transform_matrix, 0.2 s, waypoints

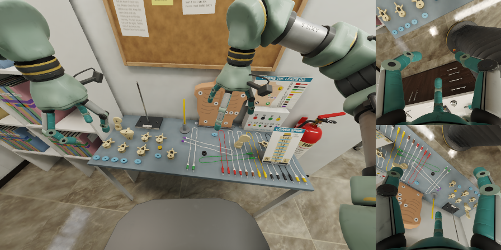R 430 -136 1220, 0 0 -100, 0 100 0, 142, tips 0 -82 147, 71 41 147, -71 41 147. L 357 272 1221, 0 0 -100, 0 -100 0, 75, tips 0 46 146, 39 -23 146, -39 -23 146. Base. Camera 102 -4 1471, 73 -1 -69, -2 -100 0
right matrix: -1.000 0.001 -0.001 0.430 0.001 1.000 0.002 -0.136 0.001 0.002 -1.000 1.220; gripper: 0.142; thumb: 0.000 -0.082 0.147; index: 0.071 0.041 0.147; middle: -0.071 0.041 0.147
left matrix: 1.000 0.000 0.000 0.357 0.000 -1.000 0.002 0.272 0.000 -0.002 -1.000 1.221; gripper: 0.075; thumb: 0.000 0.046 0.146; index: 0.039 -0.023 0.146; middle: -0.039 -0.023 0.146
base: 0.000 0.000 0.000

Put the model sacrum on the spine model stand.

right matrix: -1.000 0.000 -0.001 0.435 0.000 1.000 0.000 -0.130 0.001 0.000 -1.000 1.219
left matrix: 1.000 0.000 -0.001 0.362 0.000 -1.000 0.000 0.277 -0.001 0.000 -1.000 1.219; gripper: 0.076; index: 0.040 -0.023 0.146; middle: -0.040 -0.023 0.146
base: 0.034 0.034 -0.113
